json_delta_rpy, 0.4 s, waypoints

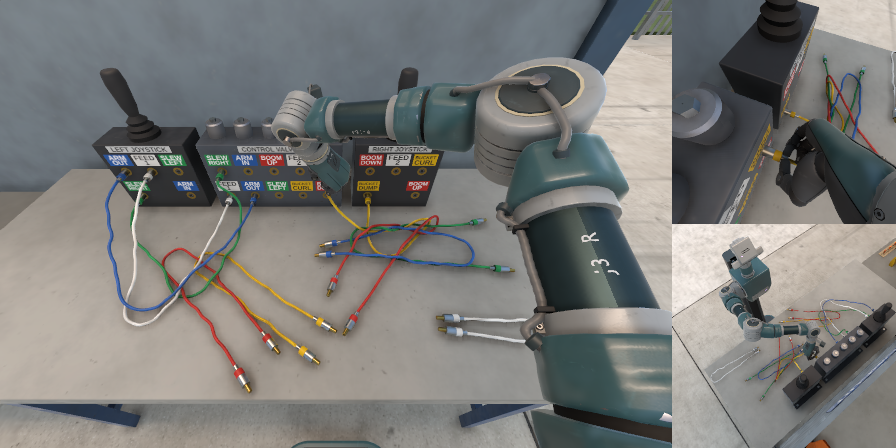R 649 30 117, 40 34 -85, 0 -93 -38, 0, tips 17 41 105, 18 59 108, 7 45 63, -10 43 56, -22 42 51. Base. Head 0 47. Camera 131 -2 522, 68 0 -73, 0 -100 0

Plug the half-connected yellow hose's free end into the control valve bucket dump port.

{"arm": {"position": {"x": -3.8, "y": 0.6, "z": 5.8}, "rotation": {"roll": 0.1, "pitch": -0.1, "yaw": 0.3}, "grip": 0.15, "thumb": {"thumb_x": 0.4, "thumb_y": -16.7, "thumb_z": 2.8}, "index": {"index_x": -0.9, "index_y": 8.9, "index_z": 0.5}, "middle": {"middle_x": -1.0, "middle_y": -0.5, "middle_z": 9.3}, "ring": {"ring_x": -0.5, "ring_y": -2.2, "ring_z": 5.9}, "little": {"little_x": 0.1, "little_y": -2.4, "little_z": 5.4}}, "base": {"forward": 0.2, "left": 0.0, "turn_left": 0.0}}
